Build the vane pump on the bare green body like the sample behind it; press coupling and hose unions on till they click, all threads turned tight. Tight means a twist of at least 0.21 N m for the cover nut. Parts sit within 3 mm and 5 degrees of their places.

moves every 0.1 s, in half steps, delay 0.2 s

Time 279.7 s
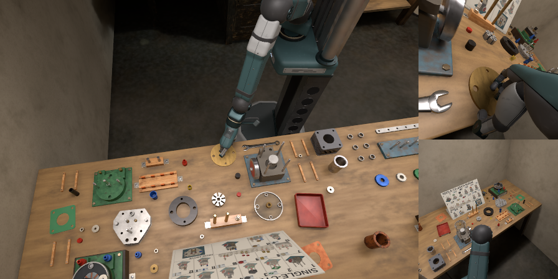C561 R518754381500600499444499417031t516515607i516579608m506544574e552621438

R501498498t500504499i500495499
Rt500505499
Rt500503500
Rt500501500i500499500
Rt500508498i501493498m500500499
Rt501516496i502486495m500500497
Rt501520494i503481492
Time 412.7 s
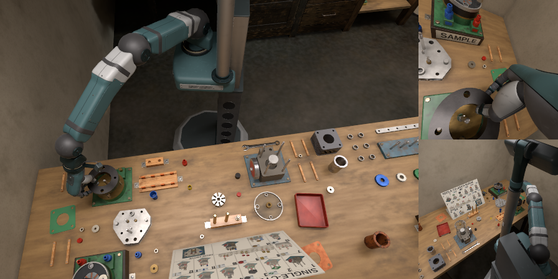C561 R389724328519596522443529423012t516528624i515565624m506545562e440637411

R502502501
R504502502
R504502502t505543478i507465483
R502502501
R501502503
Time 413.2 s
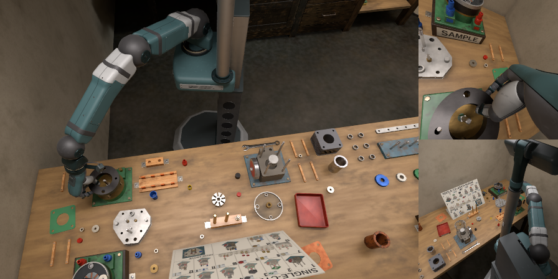C561 R390727328518596522443529423012t516529624i515565624m507545562e440639411

R501502503
R501504503
R501504503
R501504503
R501504503
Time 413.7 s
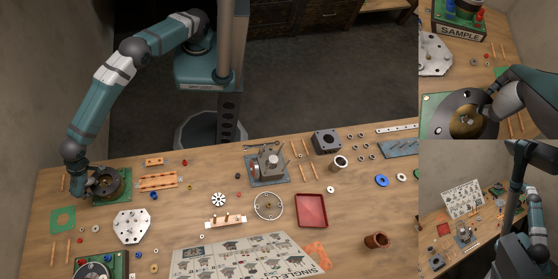C561 R389730328518596522443529423012t516529624i515565624m507545562e439640410

R501504503
R501504503
R499504502
R501504503
R501504503
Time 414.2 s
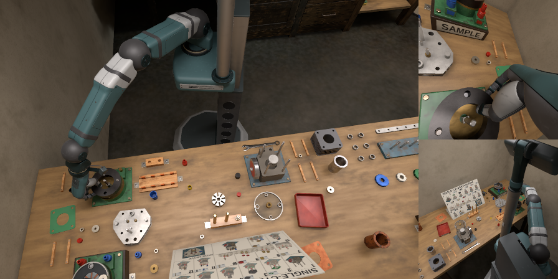C561 R389733328518596522444529423012t516529624i515565624m507545562e439642410

R501504503
R501504503
R501504503
R499504502
R499504502
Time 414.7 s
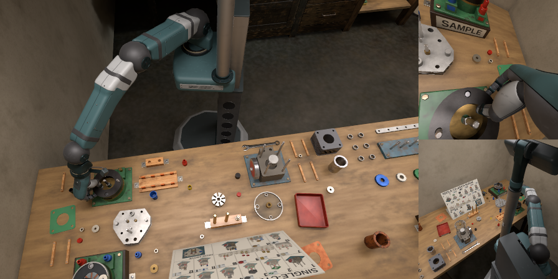C561 R389736328518596522443529423011t515529624i515565624m507545562e439644410

R501502503
R501504503
hold
hold
R501500503500500500500t504535484i506471487
